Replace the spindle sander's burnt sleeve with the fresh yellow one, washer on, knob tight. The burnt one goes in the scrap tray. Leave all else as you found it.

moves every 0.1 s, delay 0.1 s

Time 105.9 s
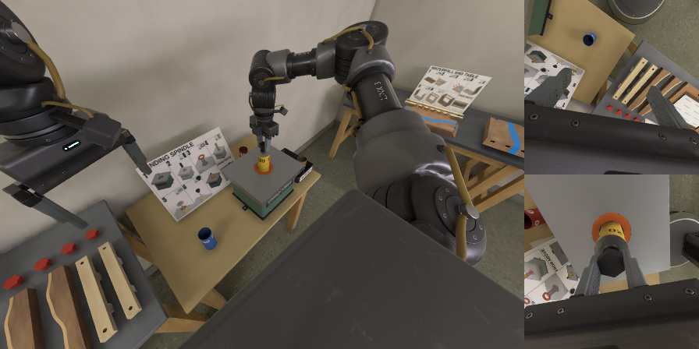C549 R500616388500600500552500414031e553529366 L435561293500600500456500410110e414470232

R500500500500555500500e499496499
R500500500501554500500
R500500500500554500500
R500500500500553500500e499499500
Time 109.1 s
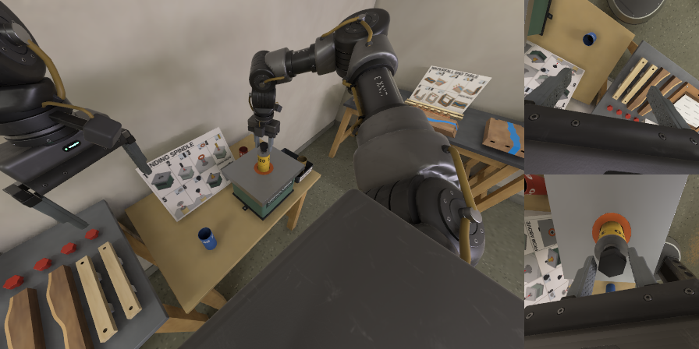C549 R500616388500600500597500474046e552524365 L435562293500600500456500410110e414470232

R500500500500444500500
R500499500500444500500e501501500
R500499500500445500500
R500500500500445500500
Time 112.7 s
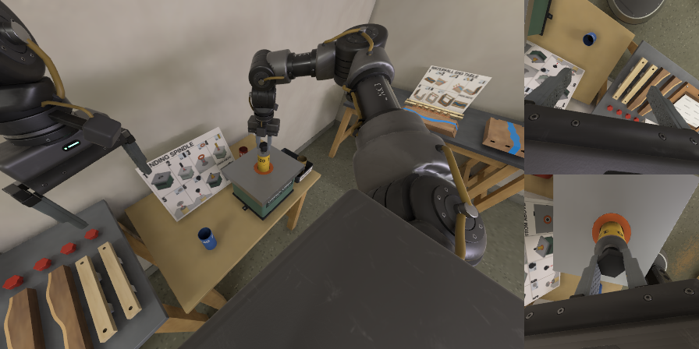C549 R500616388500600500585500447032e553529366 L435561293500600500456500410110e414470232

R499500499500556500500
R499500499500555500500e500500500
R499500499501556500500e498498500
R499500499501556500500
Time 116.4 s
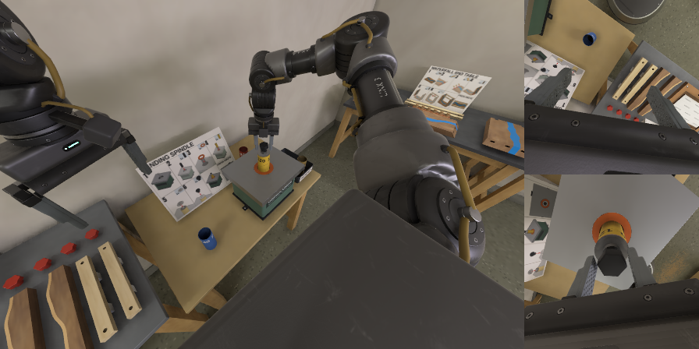C549 R500617388500600500599500515046e552524365 L435562293500600500456500410110e414470232

R500499500500444500500
R500500500500445500500
R500500500500444500500e501501500
R500500499500444500500
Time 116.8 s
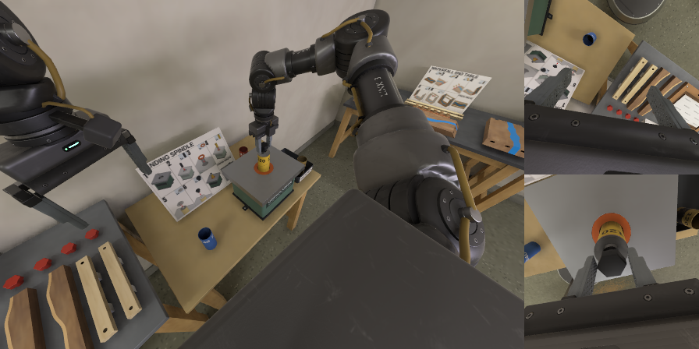C549 R500616388500600500558500582046e552524365 L435562293500600500456500410110e414470232

R500500500500444500500
R499499500500444500500e500500500
R500500500500445500500
R500500500499445500500
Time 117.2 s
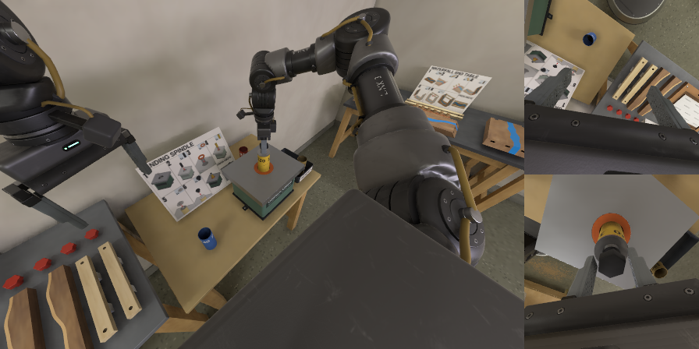C549 R500616388500600500481500598046e552524365 L435561293500600500456500410110e414470232

R500500500500456500500e499500500
R500499500500478500500
R500500499500494500500
hold
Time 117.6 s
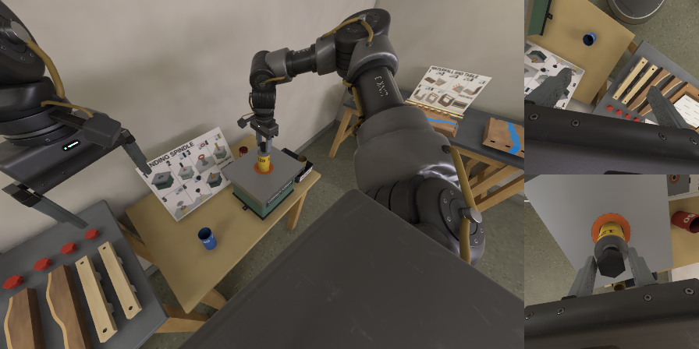C549 R500616388500600500436500577046e552524365 L435561293500600500456500410110e414469232

hold
R500500500500500500469
hold
hold
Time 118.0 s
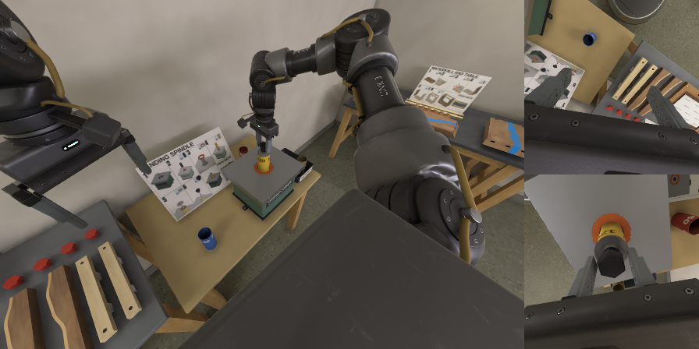C549 R500616388500600500436500577032e552524365 L435561293500600500456500410110e414469232

hold
hold
hold
R500500500500512500500
R500500500500534500500
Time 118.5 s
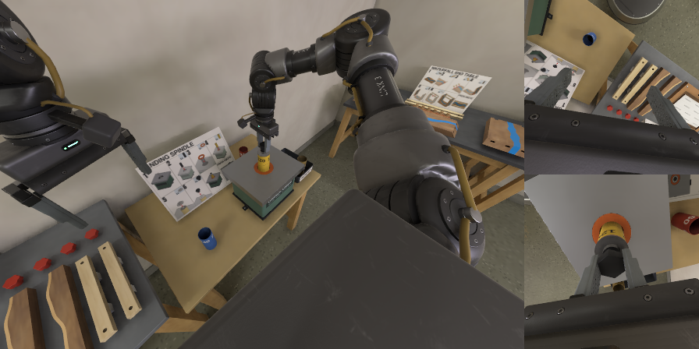C549 R500616388500600500440500580032e552524365 L435561293500600500456500410110e414470232

R500500500500550500500
R500500500500555500500
R500500500500555500500
R500500500500555500500e502505501
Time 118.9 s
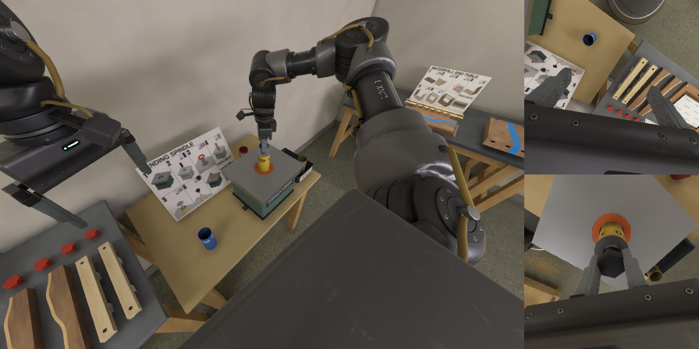C549 R500616388500600500511500599032e553528366 L435561293500600500456500410110e414469232

R500500499500557500500
R500500499500556500500e502500500
R500500499500555500500e500499500
R500500499500555500500
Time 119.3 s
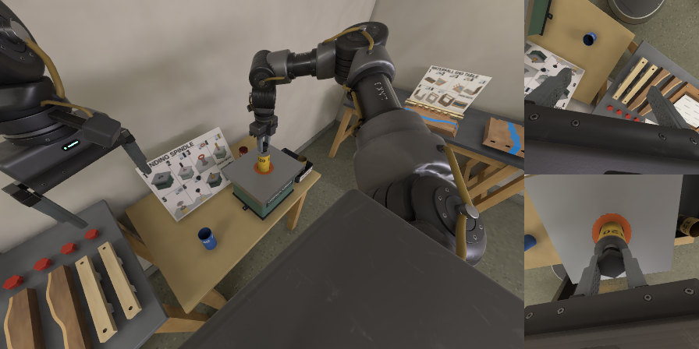C549 R500617388500600500579500561032e553529366 L435561293500600500456500410110e414470232

R500500499500556500500e500504501
R500500499500557500500e499496499
R500500499500555500500
R499500499500555500500
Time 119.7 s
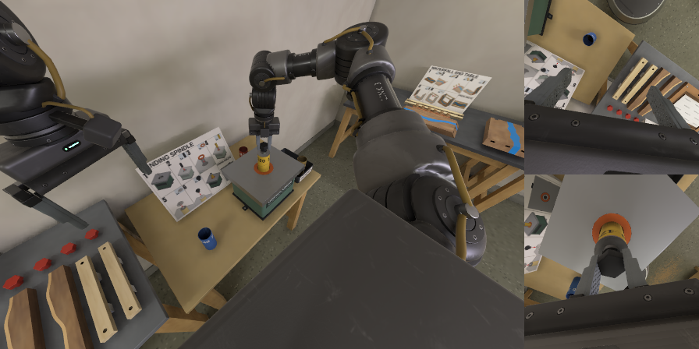C549 R500617388500600500599500485032e553529366 L435562293500600500456500410110e414470232

R499500499500556500500e500499500
R499500499500556500500
R499500499500556500500e499500500
R499500499500555500500e500501500
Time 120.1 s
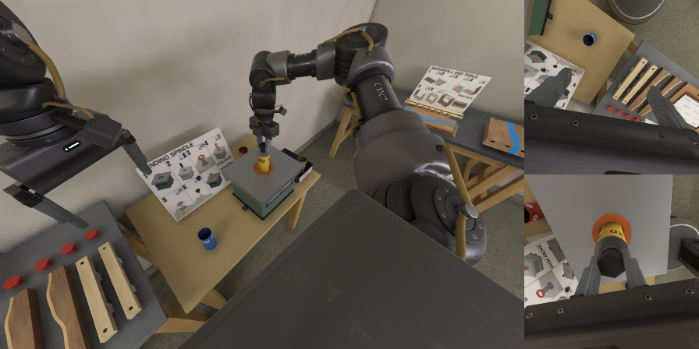C549 R500617388500600500549500413032e553529366 L435562293500600500456500410110e414469232

R499500499500556500500e499496499
R499500499500556500500
R499500499500555500500
R499500499500557500500e498499500
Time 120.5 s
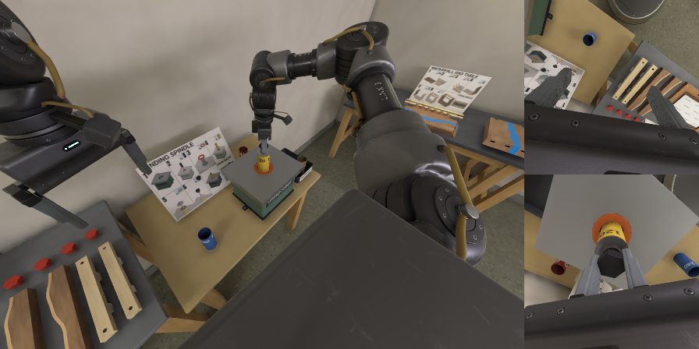C549 R500617388500600500471500404032e554530366 L435561293500600500456500410110e414470232

R499500500500556500500
R499500500500556500500
R499500500500556500500e500505501
R499500500500556500500e497499500
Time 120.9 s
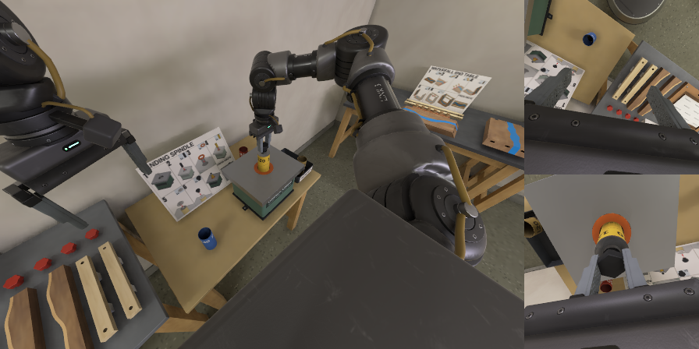C549 R500617388500600500416500446032e554530366 L435562293500600500456500410110e414470232

R499500500500544500500e497495499
R499500500500522500500
R499500500500506500500
hold
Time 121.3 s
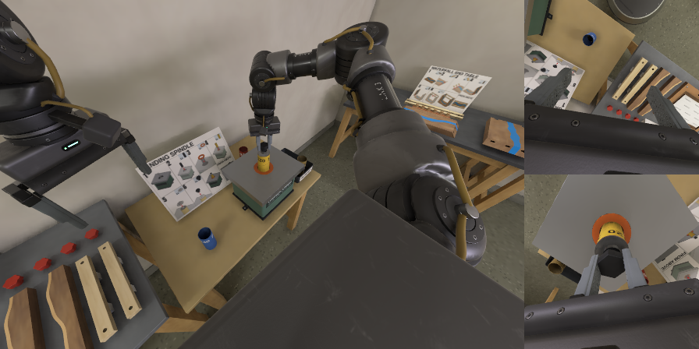C549 R500617388500600500401500483031e554529366 L435561293500600500456500410110e414470232

hold
R499500500500500500515
hold
hold
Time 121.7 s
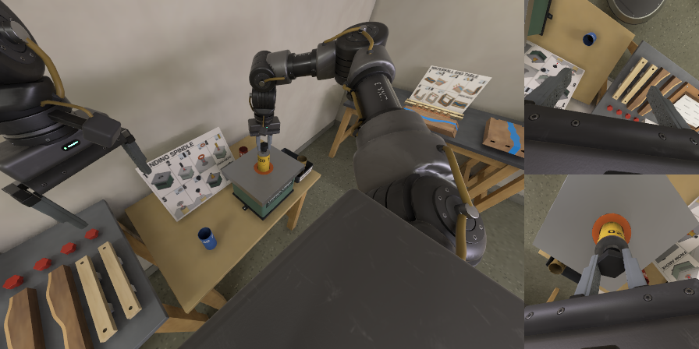C549 R500617388500600500401500483046e553529366 L435561293500600500456500410110e414469232

hold
R500499500500488500500
R501499500500466500500
R500499500500450500500
